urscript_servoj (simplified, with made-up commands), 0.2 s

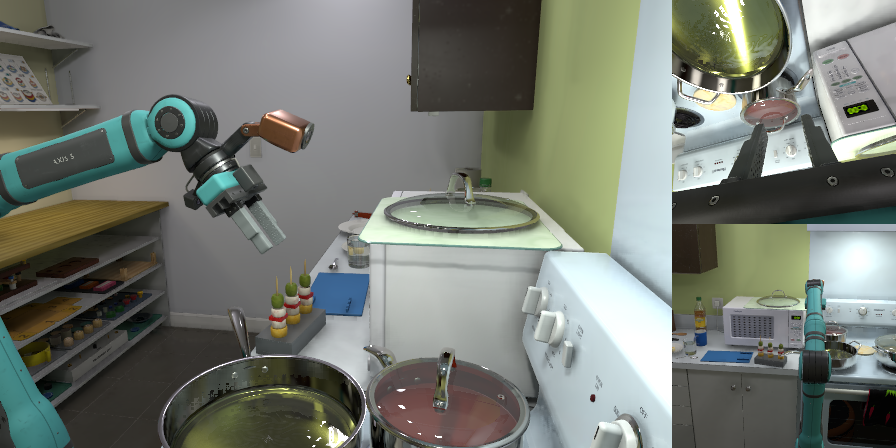R joints 6 -24 99 -6 68 10, 505 -67 296, 59 -16 -79, 27 96 0, 40. Base. Camera 642 -783 491, -5 97 -23, 100 5 -2
servoj([0.1003, -0.4236, 1.7205, -0.1080, 1.1903, 0.1769])
rq_move(163)
set_base([0.000, 0.000, 0.0000])

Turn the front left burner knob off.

servoj([-0.0406, -0.4430, 1.6848, -0.1828, 1.3587, 0.3317])
